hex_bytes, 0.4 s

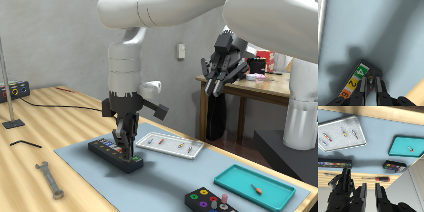R 142 139 630, -41 76 -50, 77 0 -64, 15. L -74 276 551, -1 100 0, -19 0 -98, 15. Camera 333, 0 29 96, 100 0 0

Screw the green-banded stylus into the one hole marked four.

800800800800800800D308008008007FF8005F4D30
